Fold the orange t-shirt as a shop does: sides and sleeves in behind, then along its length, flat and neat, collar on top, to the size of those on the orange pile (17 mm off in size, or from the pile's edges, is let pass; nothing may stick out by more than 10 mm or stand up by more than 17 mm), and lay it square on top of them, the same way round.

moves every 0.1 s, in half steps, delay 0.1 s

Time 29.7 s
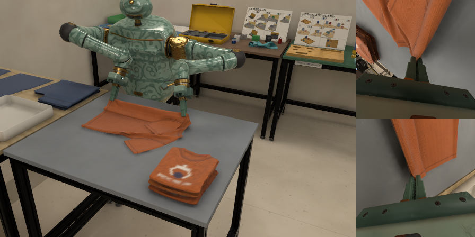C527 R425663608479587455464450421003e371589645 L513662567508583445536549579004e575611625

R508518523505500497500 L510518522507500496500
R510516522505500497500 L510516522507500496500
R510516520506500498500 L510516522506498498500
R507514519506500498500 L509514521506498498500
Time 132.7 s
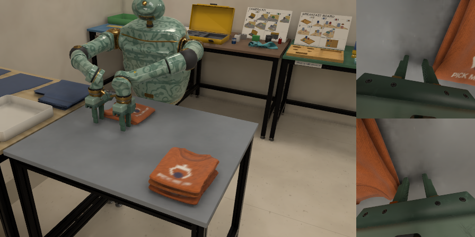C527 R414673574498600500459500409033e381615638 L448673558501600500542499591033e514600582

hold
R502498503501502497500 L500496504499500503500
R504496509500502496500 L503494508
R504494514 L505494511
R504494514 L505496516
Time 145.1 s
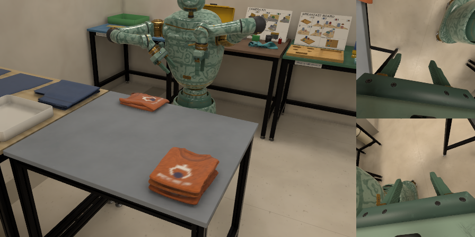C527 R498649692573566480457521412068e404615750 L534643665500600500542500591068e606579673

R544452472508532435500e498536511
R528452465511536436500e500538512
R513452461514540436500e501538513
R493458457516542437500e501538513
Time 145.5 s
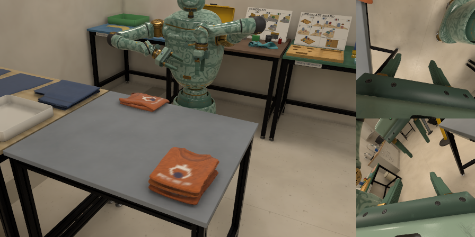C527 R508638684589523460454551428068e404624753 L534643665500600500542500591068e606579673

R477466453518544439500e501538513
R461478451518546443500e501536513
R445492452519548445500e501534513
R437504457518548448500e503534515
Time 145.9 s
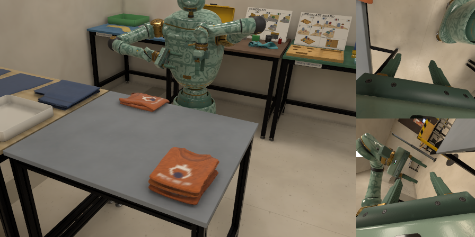C527 R501632674574493433463579451068e404631756 L534643665500600500542500591068e606579673

R429514465518548455500e504530514
R424524471519550459500e504528514
R422534479519548464500e505528511
R426540488518544469500e505526511
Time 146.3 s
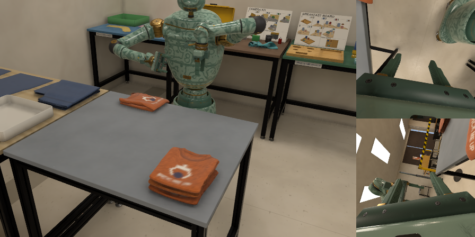C527 R488635667546484413477593471068e405636758 L535643665500600500542500591068e606579673

R430544495516542473500e505524511
R433544503515540479500e507522510
R439542509512536482500e505520508
R445542511512534485500e505518508
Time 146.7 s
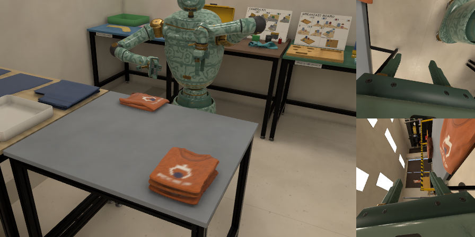C527 R470645666511490401492599489068e406642761 L535643665500600500542500591068e606579673

R454536513511530488500e504514507
R462530515509524492500e504512507
R469526515507520496500e503512505
R475520514507516496500e502510503
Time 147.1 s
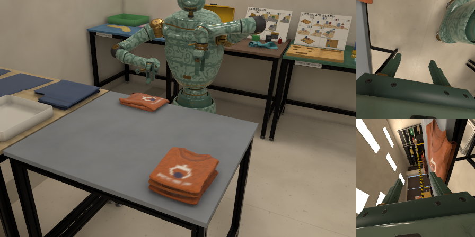C527 R461652668492496400498600497068e406644763 L535643665500600500542500591068e606579673

R484512508505510497500e501506502
R492506505502506499500e503504501
hold
hold
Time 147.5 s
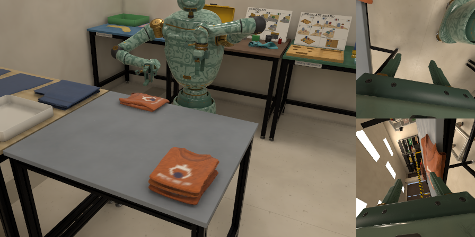C527 R457655671483500401500600500068e407645763 L534643665500600500542500591068e606579673

hold
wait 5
L501502497497500499500
L499510491494500499500
L498518482490502499500
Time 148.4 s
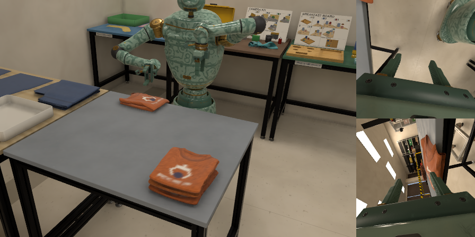C527 R458655671483500401500600500068e407645763 L534644664501600498542502591068e606579673

L495524474486502500500e495522489
L494528468481502500500e494526487
L491534460477504501500e493530485
L486536457473504503500e492532484
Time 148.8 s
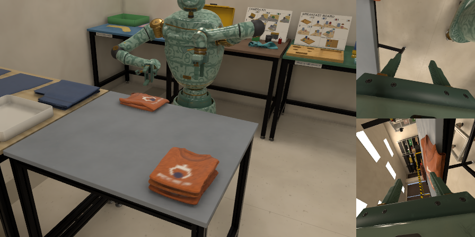C527 R458655671483500401500600500068e407645763 L533650657501599487543512589068e605583671

L482538454470506505500e491536487
L477540453467508507500e490544485
L471536455465508508500e487550484
L467534457464508511500e493556485
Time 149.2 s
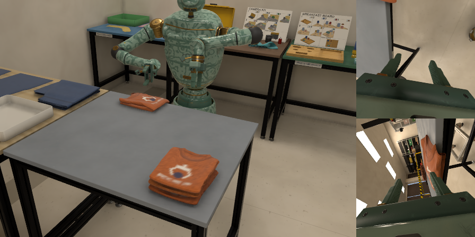C527 R457655670483500401500600500068e407645763 L529658647496594465547533582068e603591668

L461532461463510517500e495556489
L455528467463514519500e495558492
L452520477462514522500e494562494
L448514486463514524500e498566497
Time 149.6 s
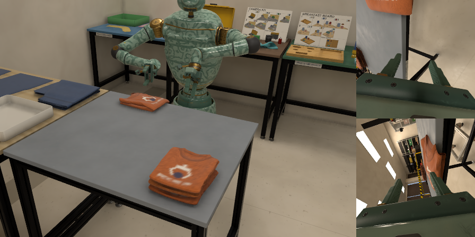C527 R458655671483500401500600500068e407645763 L519665639481580442547559566068e600603665

L446506494464516528500e498566501
L448500505466516529500e502566503
L451494513466516529500e502566506
L455488519467514531500e502566511
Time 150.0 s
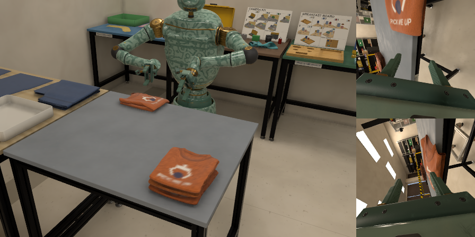C527 R458655671483500401500600500068e407645763 L508667638460557428539581543068e599617665

L460482526470514531500e501564513
L465476530471512528500e501560516
L470474531474510526500e499558517
L478474533476508525500e502552518
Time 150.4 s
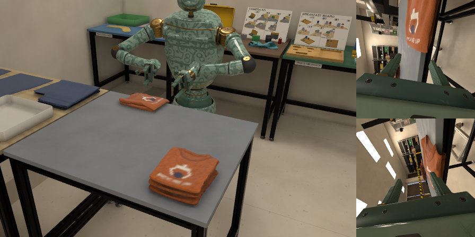C527 R457655670483500401500600500068e407645763 L499663644444530423523595521068e599631668

L486476530477506524500e504546517
L490474528481506522500e504540517
L493478526485504517500e503532515
L497482521488504515500e501524513
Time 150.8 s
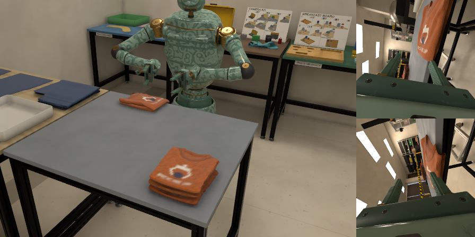C527 R458655671483500401500600500068e407645763 L496658650437509423507600506068e600641671

L498486516490502511500e504518509
L499492510494502506500e502512506
hold
hold
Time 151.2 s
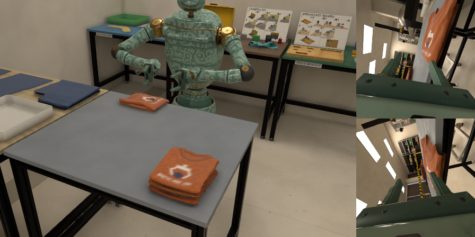C527 R458655671483500401500600500068e407645763 L496656653436500423500600500068e600645673

R502508499500500500504 L500508500500500500504
R502518496500500500503 L497518499500500500503
R501528494 L494526499
R501532494 L495532496
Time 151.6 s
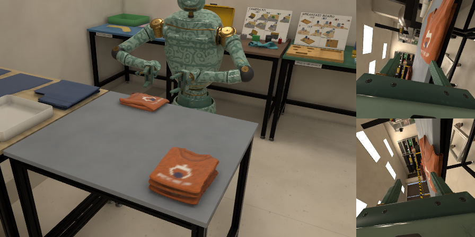C527 R458659670483500401500600500071e408647763 L495659652436500423500600500071e599647674

R503534493 L495534496
R502536492500500500503 L493536497500500500503
R502536492e510510493 L493536497e488512503
R501532494500500500503e509508492 L495532496e488508503
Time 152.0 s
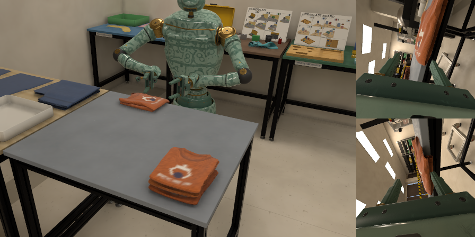C527 R458666668483500401500600500074e409650763 L494666651436500423500600500074e598649675

R501526494e508508495 L496526498e491508504
R502522496e509508496 L497522499e493508504
R502512499 L498512501e495506503
Le498502501
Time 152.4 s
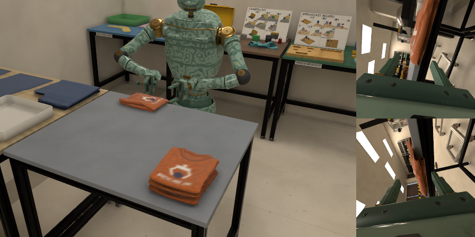C527 R458672667483500401500600500075e411651761 L493672651436500423500600500074e596651676

hold
hold
R498500494 L497500495
R496502486 L492502488
R495502482500502500500 L489504483
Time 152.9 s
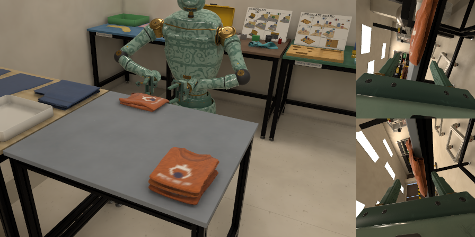C527 R458672666483500401500600500075e412652761 L492672650436500423500600500074e596651676

R496502479 L486504483
R496502476 L485502481499500503500
R494502476 L483500478
R493500474 L483500478
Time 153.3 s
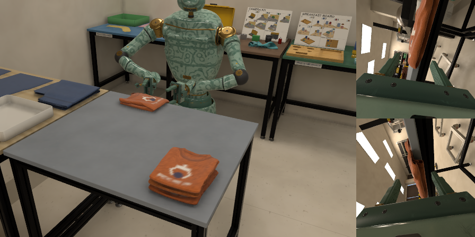C527 R456673660482500402500600500075e413651758 L489673645436499423499600500074e592651675

R494498473 L485500476e482490490
R494498473 L485498476
R491500475e504488483 L486498478
R493500478 L487498480
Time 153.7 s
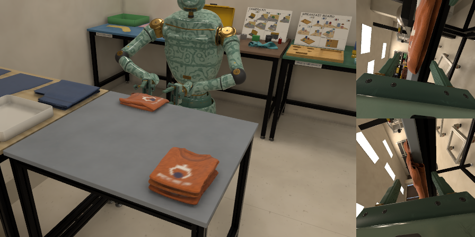C527 R455673654482500402500600500075e414651755 L485673640436499423499600500074e589650674

R494498480 L488498482
R495500482 L490500485
R496498486 L492498488
R498498494 L497498495
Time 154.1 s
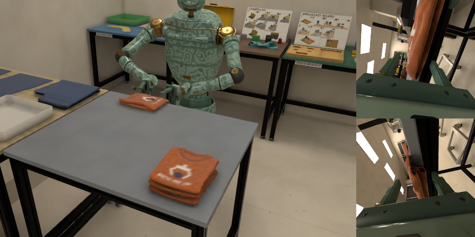C527 R453673650482500402500600500075e415649752 L483673636436499423499600500074e587649673

hold
hold
R499498498500500500503 L499498498
R497498495500500500496 L497498495502500499497
R497498492 L496498493501500497507
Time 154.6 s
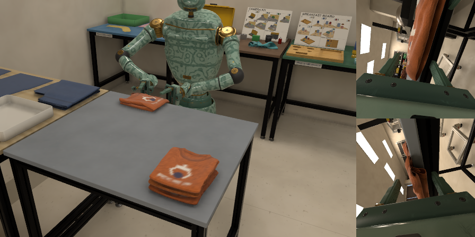C527 R453673649482500402500600500077e416649752 L482673635436499423499600500074e586649673

R498498494500498500490 L497498495499500498495
L499498498
hold
R500498500
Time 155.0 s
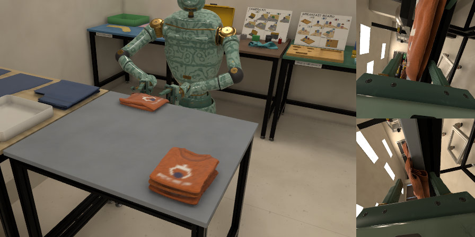C527 R453673647483500401500600500066e416648751 L482673634436500423500600500066e585648673

R500498500500500500491 L502498499500500500491
hold
hold
hold
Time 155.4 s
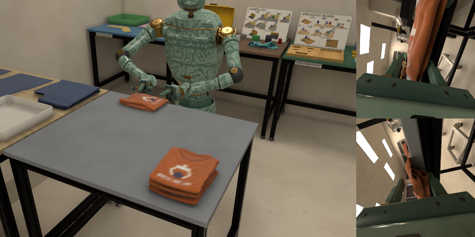C527 R453673647483500401500600500057e416648751 L482673634436500423500600500057e585648672

R501498502500500500489 L499498503500500500489
hold
hold
hold
R501494502498500501489 L501494502500500500489
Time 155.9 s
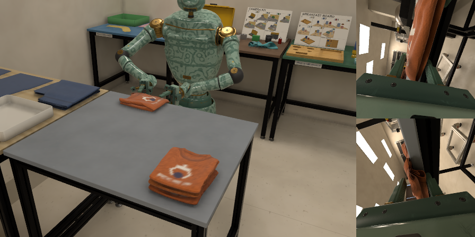C527 R453673647483501401500600501047e416648751 L482673634436501423501600500047e585648673

hold
R501484502496500500497
hold
R499484503496500500490 L500486504497500502487
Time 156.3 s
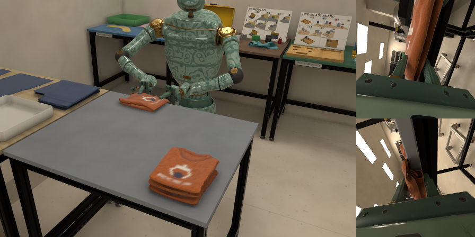C527 R453675647483502401500600502039e415648751 L482674634436503423501600502039e586648672

R500484504494500502490
R500478504494502502490
R502478503494502502490
hold
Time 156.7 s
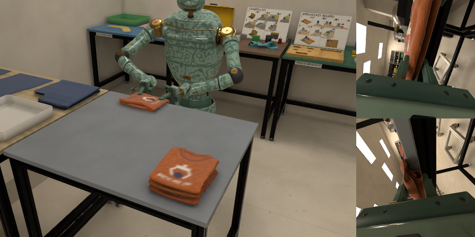C527 R453676647483504401501600504029e415649751 L482675634436504423502600503031e586648673

L500478504493500504505
hold
R500476504491500501504 L500478504
hold
hold
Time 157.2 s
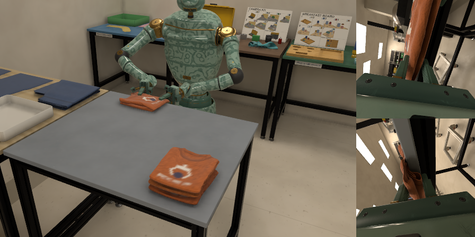C527 R453676647483504401501600504031e415648751 L482675634436504423502600503032e586648673

hold
hold
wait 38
R500476504491500501490 L500478504493500504490
hold
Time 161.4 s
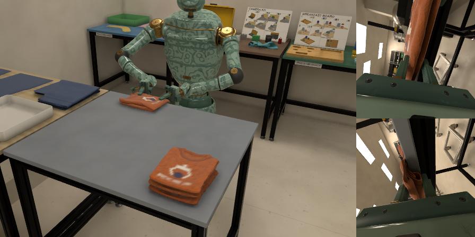C527 R453676647484504401501600504030e415648751 L482675634436504423502600503031e586648673

R500474504491502504490 L500474504493500504487
R500474504491502504490
R500474504491500501490
hold
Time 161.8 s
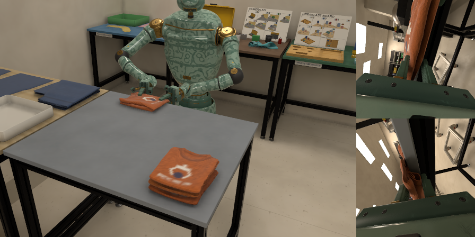C527 R453676647483504401501600504029e415648751 L482676634436504423502600503029e586648673

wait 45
R500472504 L502474506
hold
hold
hold
hold
hold
hold
hold
hold
hold
hold
hold
hold
hold
hold
hold
hold
hold
hold
hold
hold
hold
hold
hold
hold
hold
hold
hold
hold
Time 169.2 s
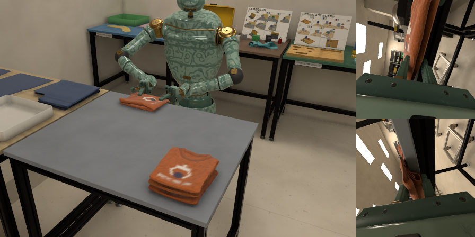C527 R453676647484504401501600504029e415648752 L482676634436504423502600503029e586648673

hold
hold
hold
hold
hold
hold
hold
hold
hold
hold
hold
hold
hold
hold
hold
hold
hold
hold
hold
hold
hold
hold
R502472506
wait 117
L503490508498500501500
hold
hold
hold
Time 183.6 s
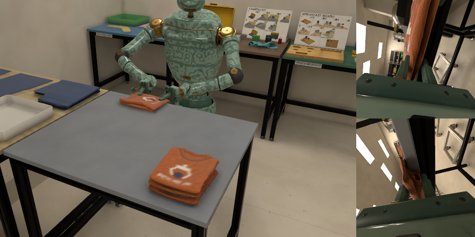C527 R453676647484504401501600504029e415648751 L482676634436504423502600503028e586649673

L503492508498500501500
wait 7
L502492506
R502472506489502502515 L502492506500500500516
hold
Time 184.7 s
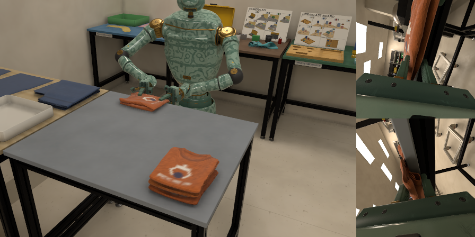C527 R453676647484504401501600504029e415648751 L482676634436503423502600503028e585649673

L503500505
R502490506496500500500
R502490506496500500517 L502496503498500501520
L502494503
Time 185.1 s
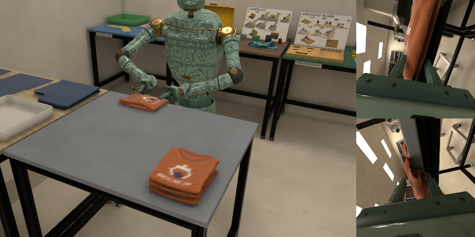C527 R453672647483500401500600500061e415648751 L482675634436503423502600503059e585649673

hold
hold
L502490503
R502500506 L503482505497500502500
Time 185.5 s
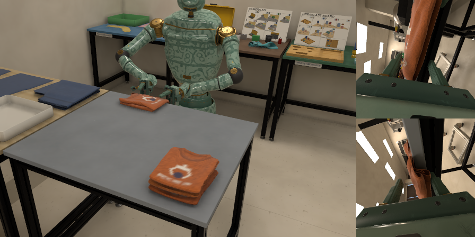C527 R453672648483499401500600499064e416649751 L482675634436503423501600503064e585649673

R504500509 L504480507494500502500
R504498509 L504486509
R505496508 L504492509
R504496507 L503496508
